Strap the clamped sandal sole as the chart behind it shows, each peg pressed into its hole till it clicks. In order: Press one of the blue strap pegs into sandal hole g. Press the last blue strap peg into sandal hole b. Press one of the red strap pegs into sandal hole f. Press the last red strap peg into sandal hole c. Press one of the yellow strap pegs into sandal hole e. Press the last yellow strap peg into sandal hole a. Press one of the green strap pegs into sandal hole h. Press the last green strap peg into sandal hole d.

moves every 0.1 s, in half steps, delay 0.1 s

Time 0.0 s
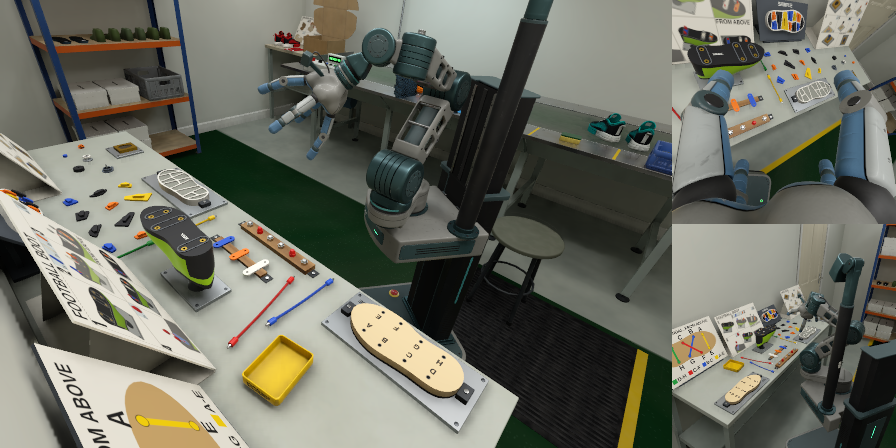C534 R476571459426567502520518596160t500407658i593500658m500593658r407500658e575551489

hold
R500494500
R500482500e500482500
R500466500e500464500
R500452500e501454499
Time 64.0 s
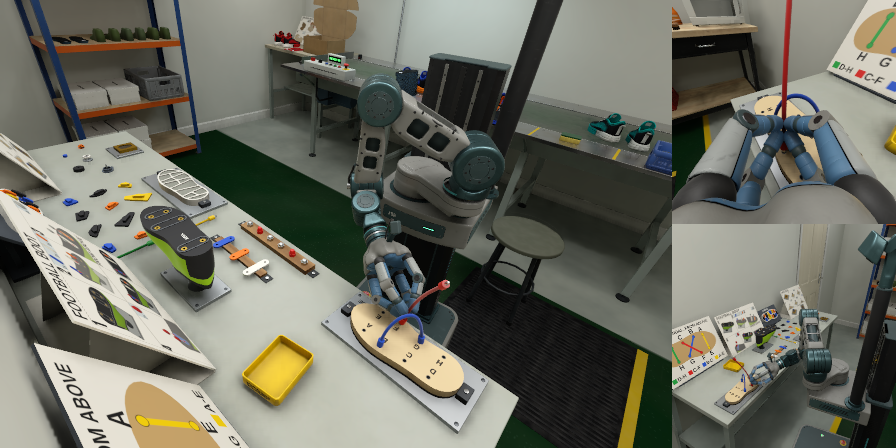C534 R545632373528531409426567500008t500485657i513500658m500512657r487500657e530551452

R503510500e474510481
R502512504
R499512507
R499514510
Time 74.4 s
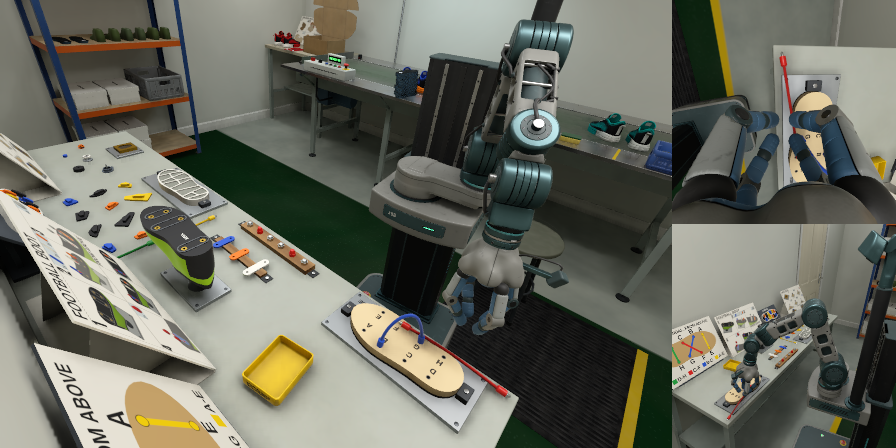C534 R574623360495599485400494494026t500478657i523500657m500523657r477500658e596520432

R528512461530486517500
R524528462529488516500
R516540468522490512500
R506544479513494509500
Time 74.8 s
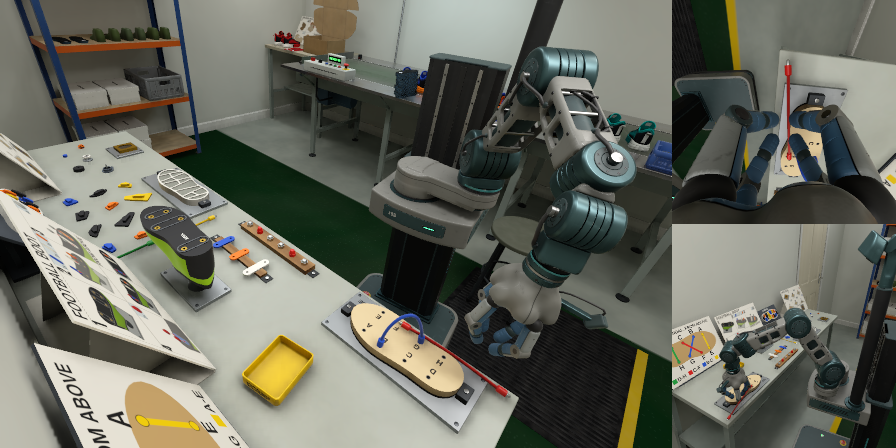C534 R579625352484598508403486482026t500478657i523500657m500523657r477500658e599529413

R500536492505498507500
R500520500
hold
hold
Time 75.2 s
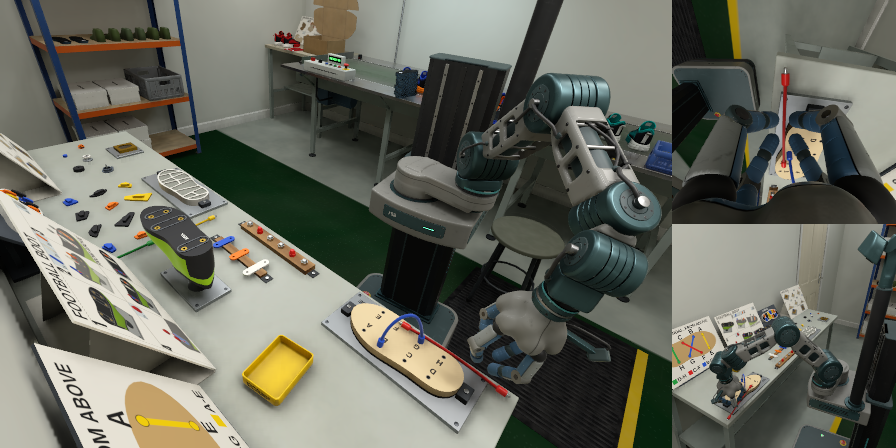C534 R579633348480597514404483479026t500478657i523500657m500523657r477500658e600535405

hold
hold
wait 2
R500506503497500497500t500501499i498500499m500498499r502500499
R500512503495500493500t500504498i493500497m500494497r507500497
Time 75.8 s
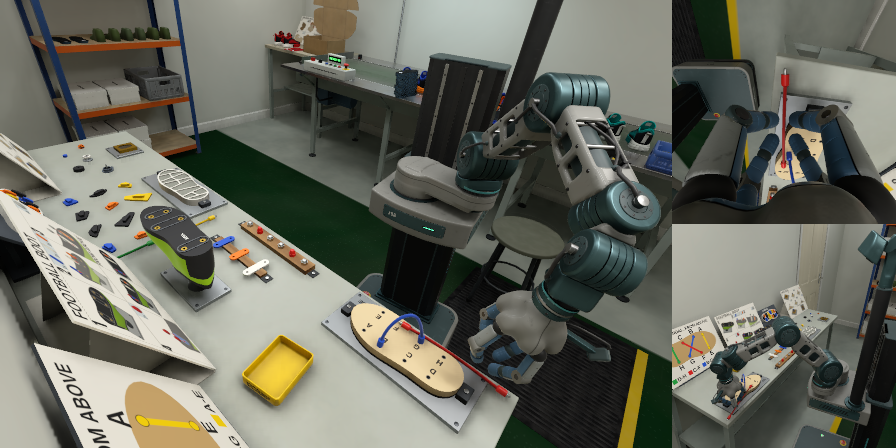C534 R579633348480597513404483478026t500478657i523500657m500523657r477500658e600535405

R500516503494502489500t500501500i498500499m500498499r502500499
R500516503492502488500t500503499i495500498m500495498r505500498
R500516503491502489500t500505498i493500497m500492497r508500497
R500516503491500489500t500506497i491500496m500491496r509500496
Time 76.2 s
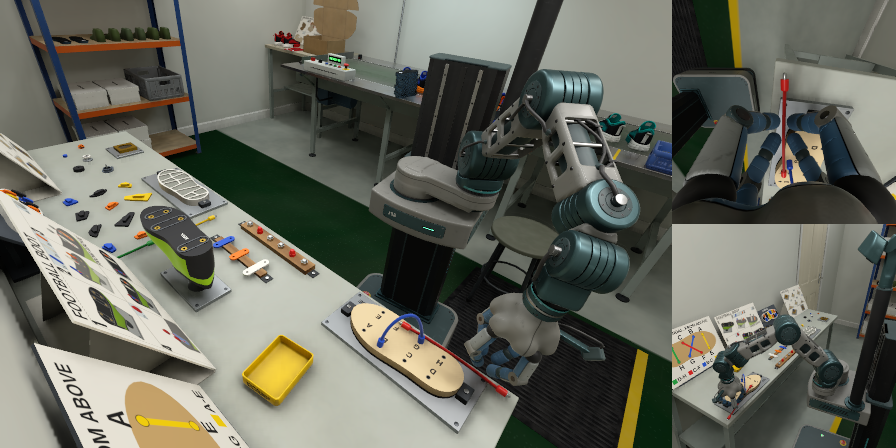C534 R579635348486599510403488480020t500480656i519500656m500519656r481500656e598534406

R500518503492500488500r507500497
R500520503494502489500t500495502i506500503m500506503r494500503
R500520503495502493500t500497502i503500502m500503502r498500502
R501518501t500501500i498500499m500498499r503500499
